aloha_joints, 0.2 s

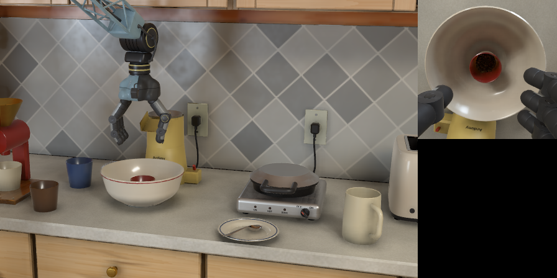R joints 20 58 40 76 -39 60 -112, 870 36 1108, 0 0 -100, -74 67 0, 85, tips 0 -56 176, 30 53 178, 0 53 178, -30 53 178. Torso joints 713. Camera 17 -1449 1512, 58 78 -24, 81 -59 1
[0.346, 1.015, 0.697, 1.324, -0.682, 1.040, -1.951, 0.56, 0.000, -0.056, 0.176, 0.030, 0.053, 0.178, 0.000, 0.053, 0.178, -0.030, 0.053, 0.178, 0.713]

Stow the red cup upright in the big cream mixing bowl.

done
